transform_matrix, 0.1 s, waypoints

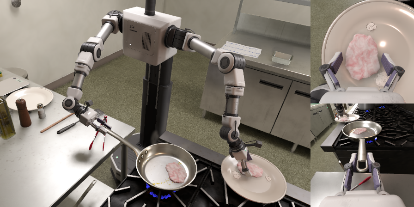R 636 181 129, -11 95 -30, 99 12 0, 26. L 345 823 40, -18 60 -78, 97 26 -3, 95. Camera 1325 843 917, -72 -42 -55, -55 83 8
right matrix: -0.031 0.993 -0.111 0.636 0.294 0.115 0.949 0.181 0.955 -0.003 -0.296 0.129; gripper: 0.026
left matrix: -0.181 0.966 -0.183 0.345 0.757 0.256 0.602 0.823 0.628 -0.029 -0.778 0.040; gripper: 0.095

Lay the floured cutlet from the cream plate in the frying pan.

right matrix: -0.034 0.993 -0.111 0.636 0.292 0.116 0.949 0.181 0.956 0.000 -0.294 0.129; gripper: 0.016
left matrix: -0.186 0.966 -0.179 0.345 0.756 0.257 0.602 0.823 0.628 -0.023 -0.778 0.041
